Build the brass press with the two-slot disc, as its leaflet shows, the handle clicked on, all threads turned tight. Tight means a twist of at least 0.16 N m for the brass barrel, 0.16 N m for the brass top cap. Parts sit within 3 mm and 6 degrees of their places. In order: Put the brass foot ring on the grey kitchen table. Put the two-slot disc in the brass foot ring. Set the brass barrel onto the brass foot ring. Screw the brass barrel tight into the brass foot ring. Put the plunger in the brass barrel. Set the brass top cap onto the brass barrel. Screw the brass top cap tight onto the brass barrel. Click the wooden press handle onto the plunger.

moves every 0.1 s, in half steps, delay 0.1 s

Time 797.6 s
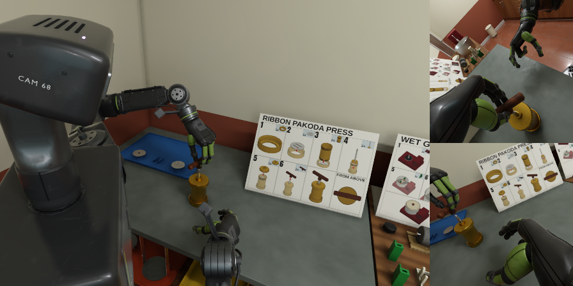C530 R504645386450557565580500561075t515502624i524591626m506591625r490540566l478539559e509654271 L495623433503600497422504562013t515467625i524439625m506439626r490457556l478459551e404589443

L497510498496500495500
L499510497498500496500
L499512497
L499512497
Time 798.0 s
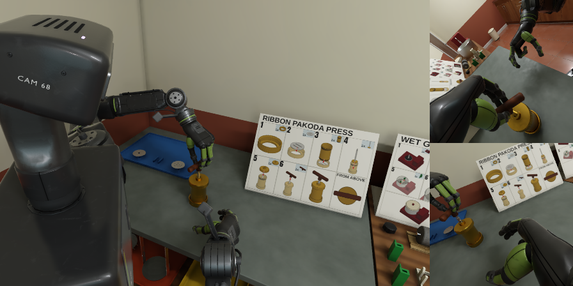C530 R504644386450557565580500561075t515502624i524591626m506591625r490540566l478539559e509654271 L495626432505600496422507562013t515467625i524439625m506440626r490457556l478459551e402590442

L499508497
hold
L499500497
hold
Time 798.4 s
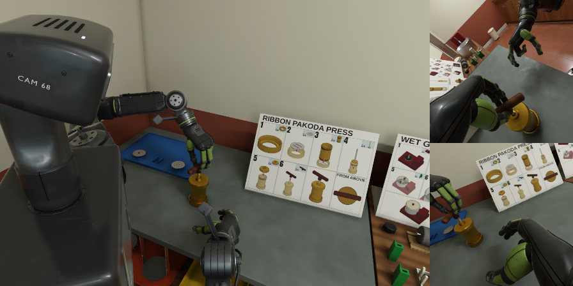C530 R504645386450557565580500561075t515502624i524591626m506591625r490540566l478539559e509654271 L495628432505600496422507562014t515468625i524438626m506439626r490457556l478459551e402590442

hold
Lt501493498i499504499m500504499
Lt501500500i500501500m500501500
Lt500502500i500498500m500498500
Lt500504500i500496500m500496500
Lt500505500i500494500m500494500r500501502l500501501
Lm500495499r500503503l501503503
Li500499500m500498499r500502506l501502505
Lr500501504
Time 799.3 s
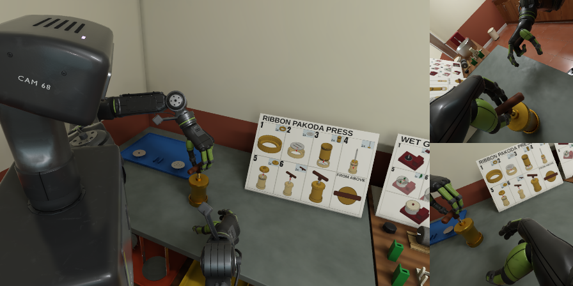C530 R504644386450557565580500561075t515502624i524591626m506591625r490540566l478539559e509654271 L495628432505600496422507562025t515473625i524433626m506433626r490459558l478461553e402590442

Lr500500503
Lr500500502l500499503
L501490498r500500502
L501478498r500500502
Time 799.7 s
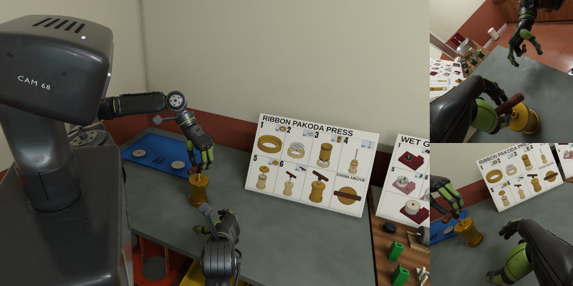C530 R504644386450557565580500561075t515502624i524591626m506591625r490540566l478539559e509654271 L495628432505600496422507562025t515473625i524434625m506433625r490460563l479461557e402590442

L499476497t500499500r500500502l500500502
Lr500500502
Lr500500502
hold
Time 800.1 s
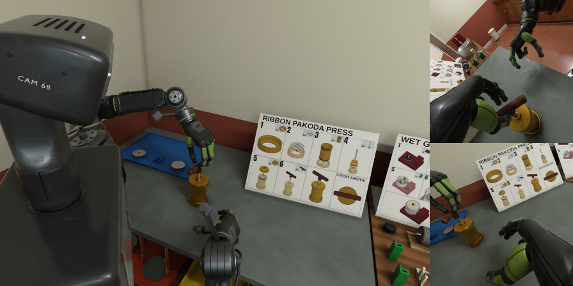C530 R504645386450557565580500561075t515502624i524591626m506591625r490540566l478539559e509654271 L495624432505600496422507562024t515472625i524434625m506433625r490460566l478460560e403589443

hold
hold
L501498498
hold
L501498498
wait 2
Lt500494500i500505500m501505500
hold
Lt500494500i500505500m500505500
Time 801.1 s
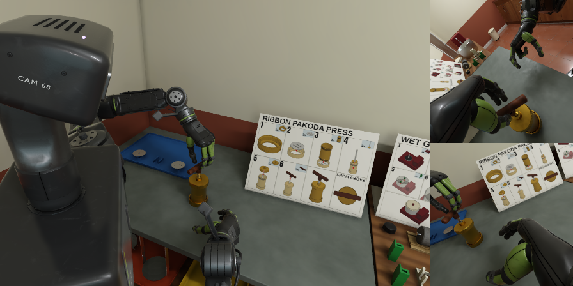C530 R504645386450557565580500561075t515502624i524591626m506591625r490540566l478539559e509654271 L495625433505600496422507562019t515470625i524436626m506435625r490460566l478460560e403589443

Lt500494500i500505500m500505500
Lt500495500i500505500m500505500
Lt500494500i500506500m500505500
Lt500500499i500501500m500505500
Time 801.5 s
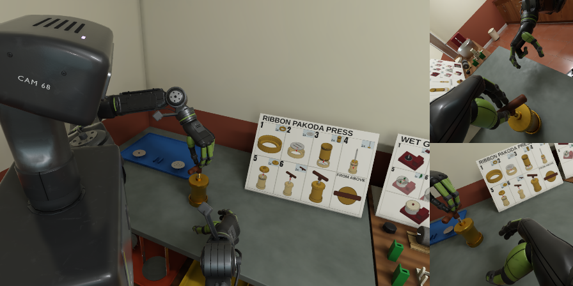C530 R504644386450557565580500561075t515502624i524591626m506591625r490540566l478539559e509654271 L495625433505600496422507562008t515465625i524441626m507441626r490460566l478460560e403589443

Lt501490496i499504498m499503498r500500499l501500499
Lr500500498l501500498
L499504497t501489497i499505499m500504498
L499510497r500500498
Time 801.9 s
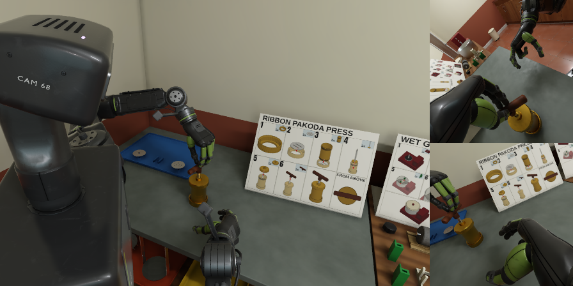C530 R504644386450557565580500561075t515502624i524591626m506591625r490540566l478539559e509654271 L495624433505600496422507562003t515461623i523444625m506442625r490460565l479460558e403589443

L499514497t500493499m500505498l500500499
L498520499
L498526499
L498530499
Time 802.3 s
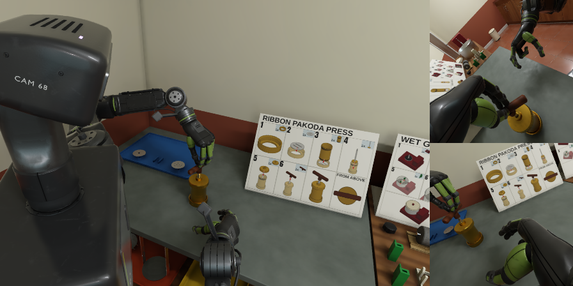C530 R503644385450557565580500561075t515502624i524591626m506591625r490540566l478539559e509654271 L495625432506600496422508562003t515461624i523444626m506443625r490460563l479460557e403589443

L498530499
L500532500
hold
hold
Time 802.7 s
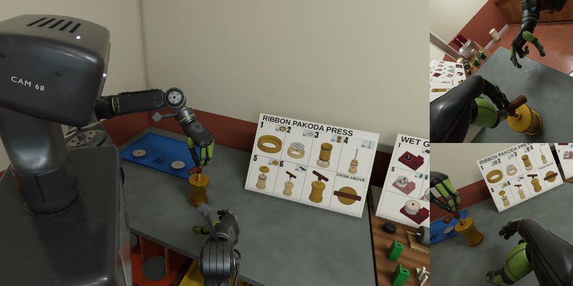C530 R503644385450557565580500561075t515502624i524591626m506591625r490540566l478539559e508654272 L495625432507600496422508562003t515461624i523444626m506442625r490460563l479460557e402589442

L499520497t500496499i500502499m500502499
L499508497t501500500i500501500m500501500
Lt500502500i500498500m500498500
L501512498t500505500i500496500m500496500
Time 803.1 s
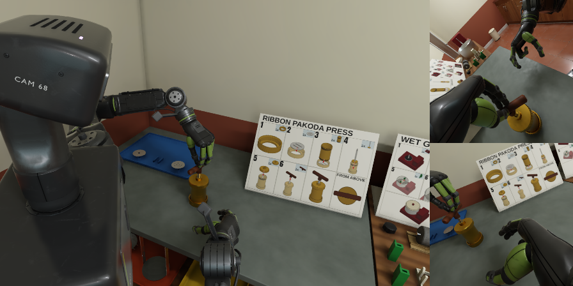C530 R504645386450557565580500561075t515502624i524591626m506591625r490540566l478539559e509655272 L495625433506600496422507562004t515462624i524443626m506442625r490460563l479460557e403589443

L499518497t500510500i500490500m500490500r500500501l500500501
L499520497t500511500i500490499m500491500r500500502
Lt500509499i500492499m500493500l500500502
L499502497t500503500i500498500m500500501r500500502
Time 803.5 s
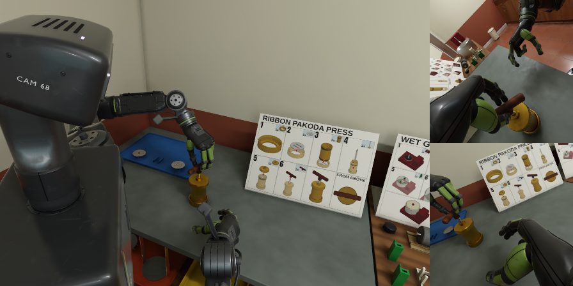C530 R504644386450557565580500561075t515502624i524591626m506591625r490540566l478539559e509655271 L495628433505600496422507562025t515473624i524433625m506432625r490460565l479460558e402589442

Lt500499500i500501500m500502500e501510498
Li500503500m500503500
Li500502500l500501500
hold
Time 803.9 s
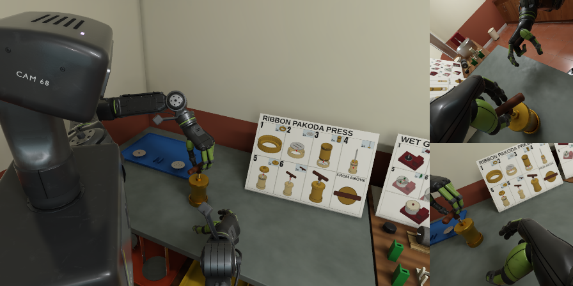C530 R504645386450557565580500561075t515502624i524591626m506591625r490540566l478539559e508654271 L495628432505600496422507562023t515472624i524434625m506435625r490460566l478461559e402590442

L501498498t500496500i500504500m500505500
Li500504500
Li500504500m500505500
Lt500497500i500504500m500505500
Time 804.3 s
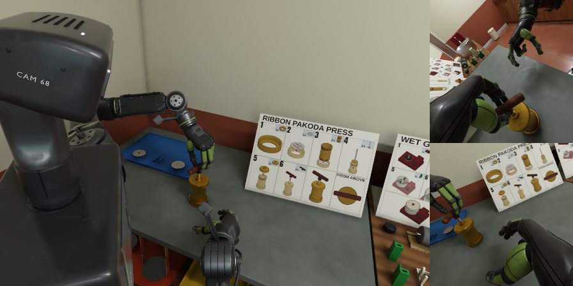C530 R504645386450557565580500561075t515502624i524591626m506591625r490540566l478539559e508654271 L495628433505600496422507562016t515469624i524438625m506439625r490460566l478461559e403590442

Lt500501500i500505500m500499500
Lt500499500i500501500m500501500
Lt500494498i499501499m500503498r500500499
Lt501488497i499503499m500506498r500500497l501499498
